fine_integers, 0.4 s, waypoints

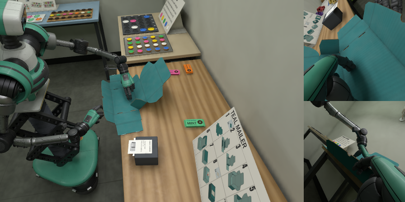R 367 -120 800, 44 59 -68, 41 54 74, 74, tips 15 1 124, 24 92 126, 7 88 125, -10 40 66, -21 39 59. L 551 24 817, 8 1 -100, -14 99 -1, 85, tips 15 3 124, 23 -97 126, 6 -97 125, -9 -41 66, -22 -39 60. Base. Camera 576 -974 1706, 9 71 -70, 99 -16 -3
36747,-11993,79981,8435,25292,11121,7376,1468,128,12408,2380,9175,12552,680,8831,12521,-981,4034,6579,-2135,3925,5939,55118,2396,81667,-2081,30546,6,8536,1502,336,12450,2265,-9676,12553,561,-9726,12528,-949,-4075,6621,-2151,-3868,5983,0,0,0

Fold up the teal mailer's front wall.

40569,-12037,84246,9378,26733,8229,7712,1488,203,12374,2387,9233,12473,570,9583,12533,-984,4035,6579,-2093,3910,5902,54909,2486,80412,-2039,30644,607,8574,1505,77,12502,2375,-9904,12541,688,-9682,12601,-950,-4080,6629,-2136,-3861,5981,1,5,1
